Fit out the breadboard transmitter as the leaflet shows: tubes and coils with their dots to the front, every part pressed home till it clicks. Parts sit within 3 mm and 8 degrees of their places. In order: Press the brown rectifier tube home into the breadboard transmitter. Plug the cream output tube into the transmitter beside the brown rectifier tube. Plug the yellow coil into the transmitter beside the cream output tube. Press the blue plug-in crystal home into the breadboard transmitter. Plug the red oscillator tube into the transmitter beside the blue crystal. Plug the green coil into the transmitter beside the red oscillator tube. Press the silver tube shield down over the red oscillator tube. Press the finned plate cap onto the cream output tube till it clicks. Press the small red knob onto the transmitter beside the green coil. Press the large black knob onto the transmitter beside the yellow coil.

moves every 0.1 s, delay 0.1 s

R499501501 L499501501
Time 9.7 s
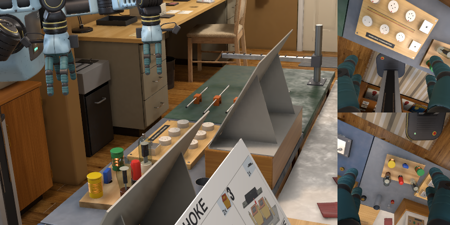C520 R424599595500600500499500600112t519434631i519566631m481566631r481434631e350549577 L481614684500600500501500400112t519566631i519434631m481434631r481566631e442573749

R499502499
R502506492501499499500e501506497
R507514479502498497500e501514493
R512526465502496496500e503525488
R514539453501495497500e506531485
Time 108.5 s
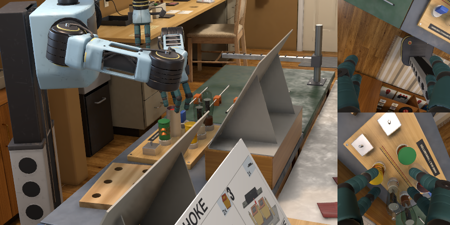C520 R498646668500600503450498587048t518468631i519532631m481532631r481468631e485594591 L469614758500600500502500400112t519566631i519434631m481434631r481566631e400576798

R506514431498509501500
R507514431499509500500
R507514430499509500500
R506514431499509500500
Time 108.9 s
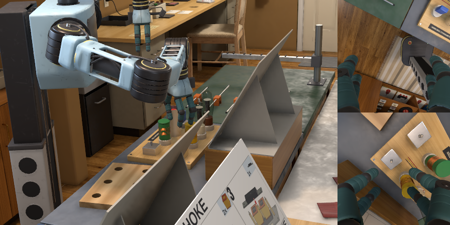C520 R501650645500600502459498591048t518468631i519532631m481532631r481468631e474594572 L469614758500600500502500400112t519566631i519434631m481434631r481566631e400576798

R506513431498509500500
R506514431498509500500
R508513432498509500500
R512514433498509500500
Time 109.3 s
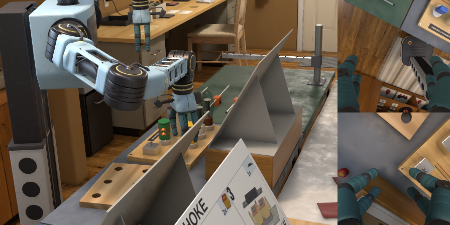C520 R503654623500600502468499595048t518468631i519532631m481532631r481468631e459591558 L469614758500600500502500400112t519566631i519434631m481434631r481566631e400576798

R517514434499510500500
R525515438499510500500e483493490
R534515443499510500500e497496498
R545514453499510500500
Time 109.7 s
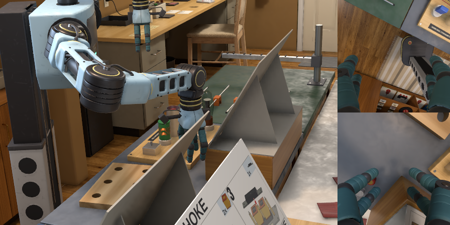C520 R510659602500600501479499598048t518468631i519532631m481532631r481468631e451589553 L469614758500600500502500400112t519566631i519434631m481434631r481566631e400576798

R553514463499510499500
R559515473498510499500
R561516481498509499500
R556519487499508499500
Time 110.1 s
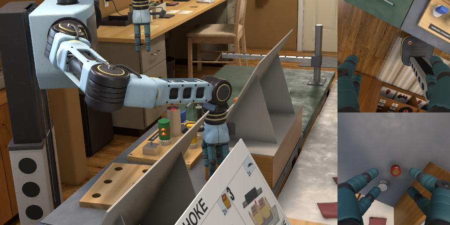C520 R527664589499600501490499599048t518468631i519532631m481532631r481468631e460591558 L469614758500600500502500400112t519566631i519434631m481434631r481566631e400576798

R547520492499507499500
R532520496
R518518499
R507513501
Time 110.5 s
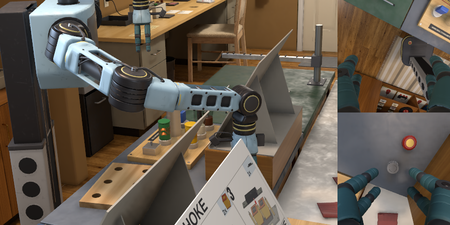C520 R542670585498600500497500600048t518468631i519532631m481532631r481468631e469595567 L469614758500600500502500400112t519566631i519434631m481434631r481566631e400576798

hold
hold
hold
hold
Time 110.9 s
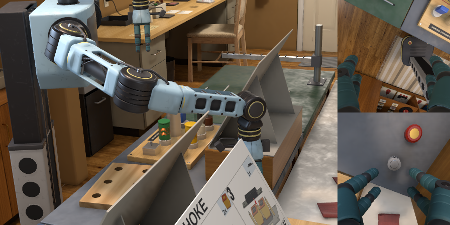C520 R544673585500600500497500600048t518468631i519532631m481532631r481468631e470596568 L469614758500600500502500400112t519566631i519434631m481434631r481566631e400576798

hold
R497499502
R497501502t500505500i500495500m500495500r500505500
R495509502
R494518502t500505500r500505500
R494522502t500501500i500498500m500499500r500501500
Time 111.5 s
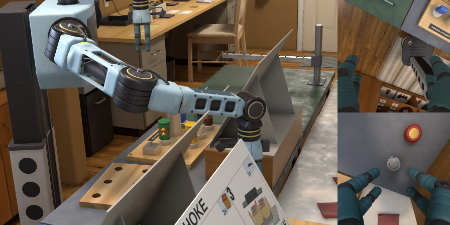C520 R544675585499600500497500600041t518472631i519529631m481528631r481472631e470597569 L469614758500600500502500400112t519566631i519434631m481434631r481566631e400576798

R495521502t500505499i500494499m500494499r500507498
R495515502t500502500i500497500m500498500r500502500
Rt500505499i500493499m500493499r500508499
Rt500499500i500500501m500500501r500499500
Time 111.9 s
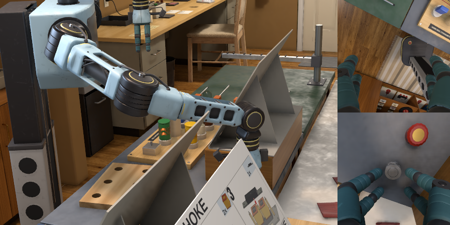C520 R543681585499600500497500600033t518475631i519525631m481525631r481476631e470599570 L469614758500600500502500400112t519566631i519434631m481434631r481566631e400576798

R497500501t500499500i500501500r500499500
hold
Rm500501500
Rt500512500i500489500m500489500r500511500
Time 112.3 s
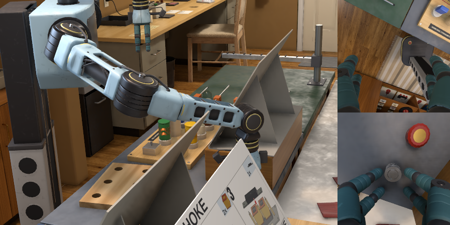C520 R543681585500600500497500600034t518475631i519525631m481525631r481476631e470599570 L469614758500600500502500400112t519566631i519434631m481434631r481566631e400576798

Rt500504499i500494499m500493498r500505499
Rt500503500i500497500m500496500r500503500
Rt500499500m500495500r500504500
Rt500499501r500503501
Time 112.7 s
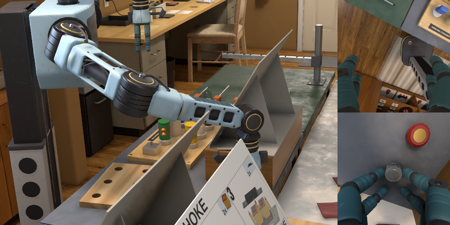C520 R543681585500600500497500600025t518479631i519521631m481518631r481481631e470599570 L469614758500600500502500400112t519566631i519434631m481434631r481566631e400576798

hold
Rt500502500i500499500r500501500
Rt500509497i500488497m500490496r500510496
Rt500506499i500496500m500499500r500503500
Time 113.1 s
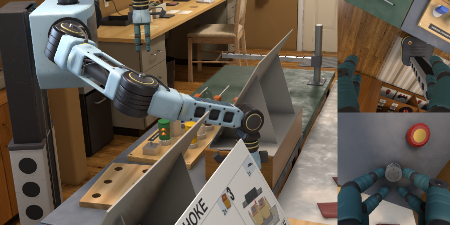C520 R543681585500600500497500600023t518481631i519520631m481513631r481485631e470599570 L469614758500600500502500400112t519566631i519434631m481434631r481566631e400576798

Rt500503499i500497499m500497499r500503499
Rt500508498i500488496m500492497r500508497
Rt500513495i500479491m500482491r500517492
R497495501t500515493i500476489m500480489r500519490
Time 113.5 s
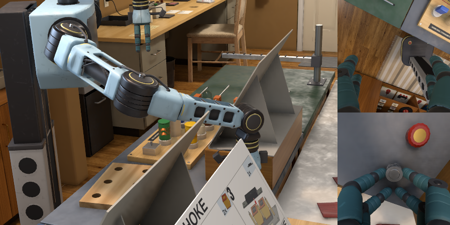C520 R543681585500600500497500600021t518482631i519519631m481505628r481493628e470599570 L469614758500600500502500400112t519566631i519434631m481434631r481566631e400576798

R497488501t500516493i500475489m500484491r500516492
R493477502t500515494m500485492
R485465505
R473459509500499500500
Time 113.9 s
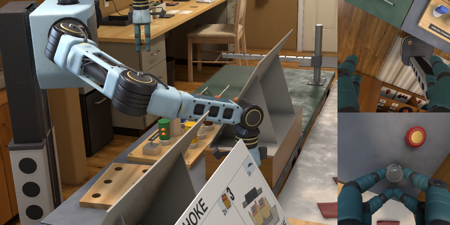C520 R541676586500600500497500600019t518483630i519519631m481505628r481494628e468597567 L469614758500600500502500400112t519566631i519434631m481434631r481566631e400576798

R458458513500498500500
R445463516500497500500
R437470518500496500500
R434476523500496501500
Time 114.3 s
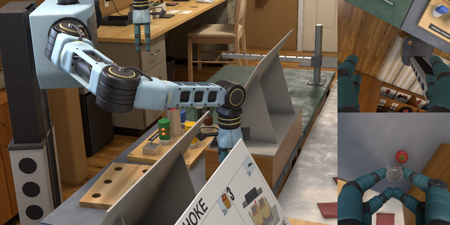C520 R527663590502600499494501600019t518483630i519519631m481505628r481494628e457591557 L469614758500600500502500400112t519566631i519434631m481434631r481566631e400576798

R436478530500496502500
R444478541500495502500
R455478552500495502500e502496500
R470478561500495501500e520500510
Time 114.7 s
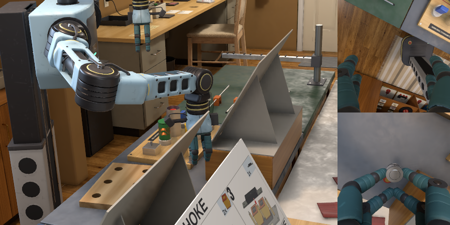C520 R509656601501600499489501599019t518483630i519519631m481505628r481494628e450588552 L469614758500600500502500400112t519566631i519434631m481434631r481566631e400576798

R485479567501495501500e535502519
R498480570501495501500e546506529
R507481571500495501500
R512482572500496501500
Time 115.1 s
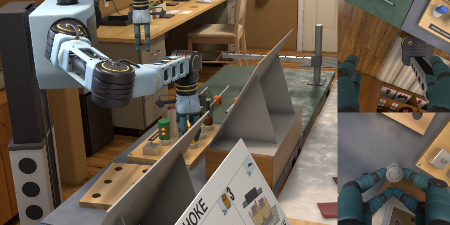C520 R506649622501600499484501599019t518483630i519519631m481505628r481494628e463589560 L469614758500600500502500400112t519566631i519434631m481434631r481566631e401576798

R513482572500496501500
R514482572501496500500
R513482571501496500500
R514482571501496499500
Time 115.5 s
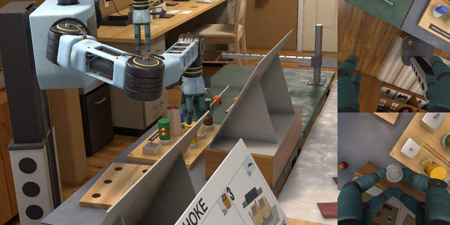C520 R511643644500600499480501598019t518483630i519519631m481505628r481494628e479590577 L469614758500600500502500400112t519566631i519434631m481434631r481566631e400576798

R514482571501496499500
R515483571501496499500
R515485571500496499500
R514489568500496499500
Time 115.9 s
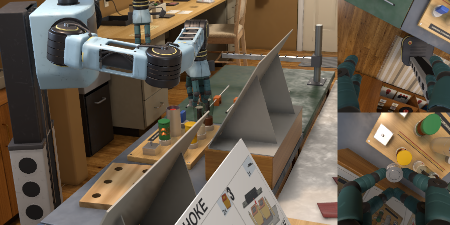C520 R516638667499600499475501597019t518483630i519519631m481505628r481494628e488589598 L469614758500600500502500400112t519566631i519434631m481434631r481566631e401576798

R512494563501497499500
R510501550501497499500
R506508535
R504510520t500514495i500474488
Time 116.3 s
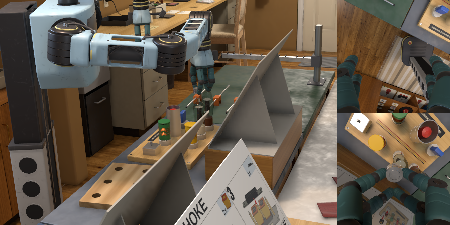C520 R520637684499600499472501596019t518483630i519519631m481505628r481494628e490587616 L469614758500600500502500400112t519566631i519434631m481434631r481566631e401576799

hold
R500505503
hold
hold
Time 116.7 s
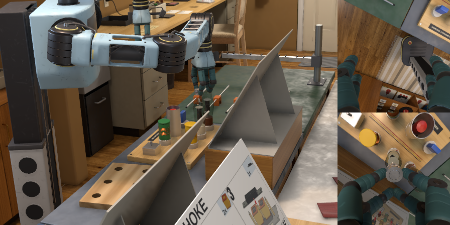C520 R521638686500600500472500596019t518483630i519518631m481505628r481494628e490588618 L469614758500600500502500400112t519566631i519434631m481434631r481566631e401576798

hold
R499503500505500501500
R499505498510500503500
R499508498510500503500
R499509499
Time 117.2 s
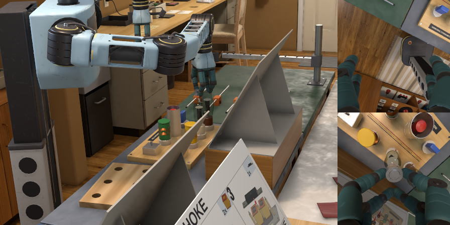C520 R521639686498600506472494596019t518483630i519518631m481505628r481494628e490590614 L469614758500600500502500400112t519566631i519434631m481434631r481566631e401576798

R499511501
R499513502
R498511502
R498506501
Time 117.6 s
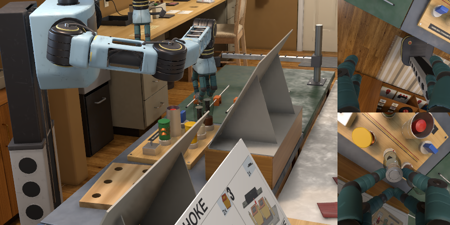C520 R521643686497600509472490595019t518483630i519518631m481505628r481494628e489592613 L469614758500600500502500400112t519566631i519434631m481434631r481566631e400576798

hold
hold
hold
Rt500507498i500487495m500492496r500508496
R499500501t500499500i500499500m500499500r500499500
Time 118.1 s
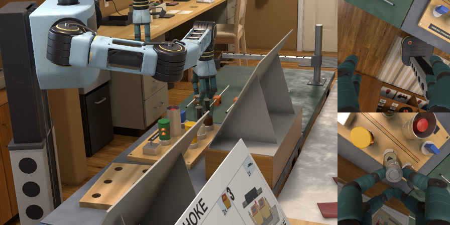C520 R521644686497600510472490595019t518483630i519518631m481505628r481494628e489592613 L469614758500600500502500400112t519566631i519434631m481434631r481566631e401576798

R499499501t500498500i500502500m500502500r500498500
R499498501t500496500i500504500m500504500r500496500
R498493501t500494500i500506500m500513501r500489501
R498488501499500500500t500493500i500507500m500514502r500487502
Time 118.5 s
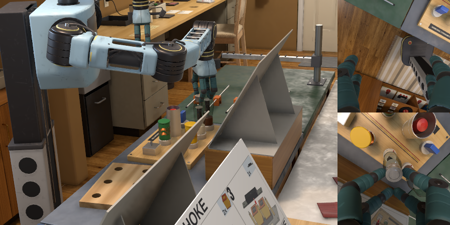C520 R521643686497600510472490595026t518479630i519521631m481508628r481491628e489592613 L469614758500600500502500400112t519566631i519434631m481434631r481566631e401576798

R498486502495500499500t500497500i500503500m500513502r500488502
R498487503492500497500i500499500m500509501
R498492503492500497500t500502500i500498500m500505501r500495501
Rm500503501
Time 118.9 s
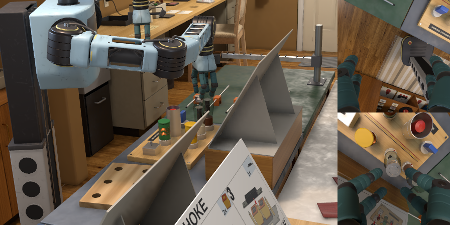C520 R521639686499600505472495596034t518475631i519525631m481521630r481479630e490588616 L469614758500600500502500400112t519566631i519434631m481434631r481566631e401576798

Rm500502501
hold
hold
Rt500504500i500495500m500495500r500504500
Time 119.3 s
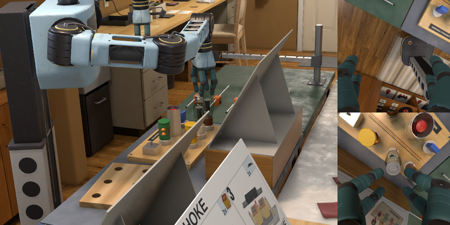C520 R521638686500600502472499596032t518476631i519524631m481524631r481476631e490588617 L469614758500600500502500400112t519566631i519434631m481434631r481566631e401576798

hold
Rm500495500r500504500
Rt500504500i500495500m500495500r500504500
Ri500496500m500495500r500504500
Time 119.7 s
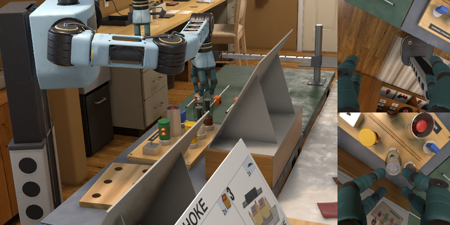C520 R521638686500600502472499596023t518480631i519520631m481519631r481480631e490588617 L469614758500600500502500400112t519566631i519434631m481434631r481566631e401576798

Rt500504500i500496500m500495500r500504500
Rt500504500i500496500m500495500r500504500
Ri500496500m500495500r500504500
Rt500504500i500496500m500495500r500504500
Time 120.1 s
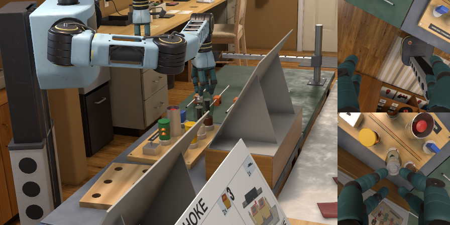C520 R521638686500600502472499596014t518485631i519515631m481514631r481484631e490588617 L469614758500600500502500400112t519566631i519434631m481434631r481566631e401576798

Rt500504500i500496500m500495500r500504500
Ri500496500m500495500r500504500
Rt500504500i500496500m500495500r500504500
Rt500504500i500496500m500495500r500504500
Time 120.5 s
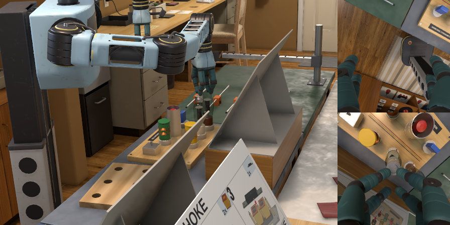C520 R521638686500600502472499596006t518489631i519511631m481508631r481489631e490588617 L469614758500600500502500400112t519566631i519434631m481434631r481566631e401576798

Ri500496500r500498500
Rt500504500i500496500
Rt500504500i500501500
R498501501t500501500i500497499m500496498r500504499
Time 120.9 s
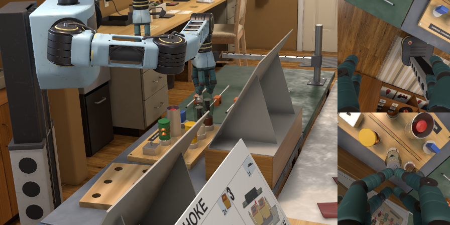C520 R521638686500600502472499596000t518493631i519507631m481504631r481488631e490588617 L469614758500600500502500400112t519566631i519434631m481434631r481566631e401576798

R498503501t500509496i500484492m500484492r500518493
R498506501t500517490i500471482m500473482r500530484
R499508501t500519488i500469479m500471479r500531481
R499509501t500513493i500479487m500479487r500522488
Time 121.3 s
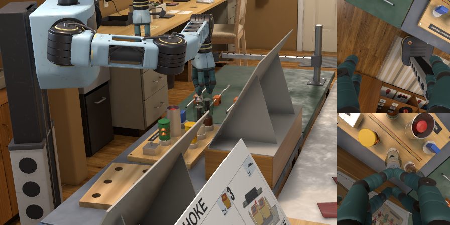C520 R521639686500600502472498596000t518495630i519505630m481502630r481492630e490589617 L469614758500600500502500400112t519566631i519434631m481434631r481566631e401576798

R498510501t500505497i500489494m500489493r500512494
R498512501t500513492i500478486m500478485r500523486
R499514501t500521486i500468475m500467473r500534475
R499514501
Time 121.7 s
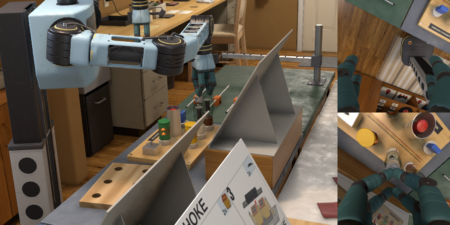C520 R521640686500600502472498596000t518494629i519504629m481502630r481492630e490589617 L469614758500600500502500400112t519566631i519434631m481434631r481566631e401576798

Ri500468476
R499513500t500522488
Rt500499502i500500502m500502501r500502501
hold
Rt500499503
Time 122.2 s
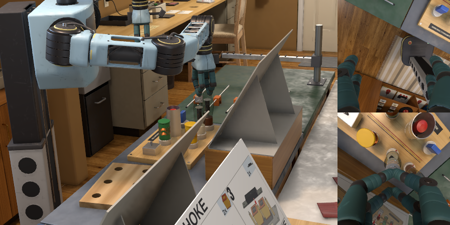C520 R521640686499600502472498596000t518495629i519504629m481504631r481492631e490589618 L469614758500600500502500400112t519566631i519434631m481434631r481566631e401576799

R499512500t500490502i500511502m500511500r500493500
R499506500t500479502i500521502m500520500r500482500
R499499500
R499491500t500477503i500523503
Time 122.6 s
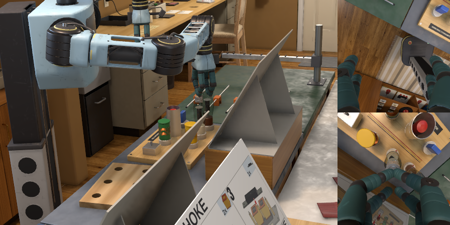C520 R521640686499600501472498596003t518490628i519509628m481516632r481483632e490589618 L469614758500600500502500400112t519566631i519434631m481434631r481566631e401576799

R498485497500501499500t500481503
R495481487500502499500t500495501i500505501
R491485475500504499500t500502500
R488494459500506500500i500498500
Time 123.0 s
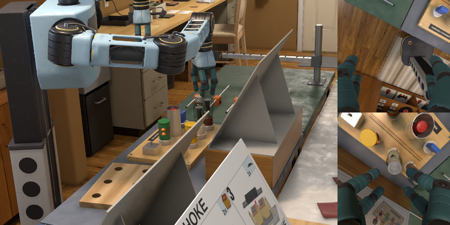C520 R520636684500600502473499596042t518470631i519528631m481525631r481474632e490587613 L469614758500600500502500400112t519566631i519434631m481434631r481566631e401576798

R485504446500508500500
R484512437499509501500
R482517433499510501500
R482519432499510501500
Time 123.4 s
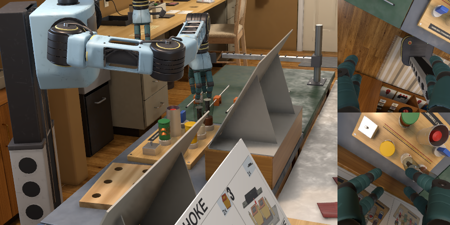C520 R516637667501600502481498598037t518473631i519526631m481525631r481474632e487589594 L469614758500600500502500400112t519566631i519434631m481434631r481566631e401576798

R481520433499510501500
R481521433498510501500
R481521433498510501500e458500440
R482521432498510501500
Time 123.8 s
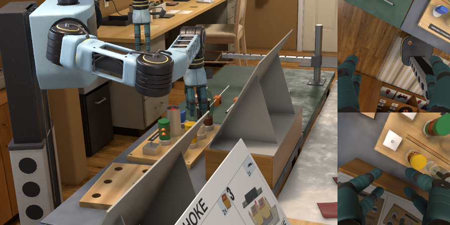C520 R511643645501600502492498600036t518474631i519526631m481525631r481474632e476591574 L469614758500600500502500400112t519566631i519434631m481434631r481566631e400576798

R482521432499510501500
R483521432499510501500
R484521432499511501500
R489522432499511501500
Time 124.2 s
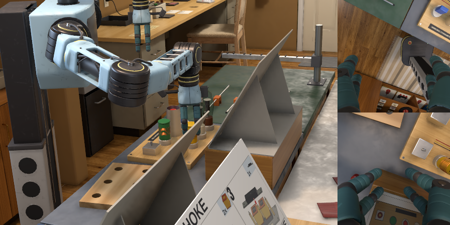C520 R506649623501600502503498600036t518474631i519526631m481525631r481474632e460590558 L469614758500600500502500400112t519566631i519434631m481434631r481566631e400576798

R497524434499512501500
R512525439499512501500
R528526447498513500500
R544525460498512500500
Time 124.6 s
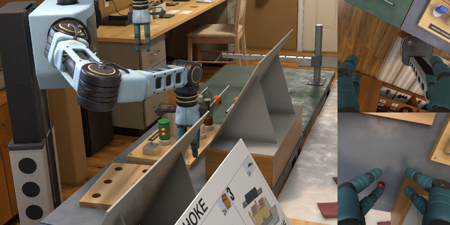C520 R507657602500600501516499599036t518474631i519526631m481525631r481474632e449588552 L469614758500600500502500400112t519566631i519434631m481434631r481566631e400576798

R554525473499511500500
R554526485499509500500e538514524
R547527491499507499500
R532525496499505499500
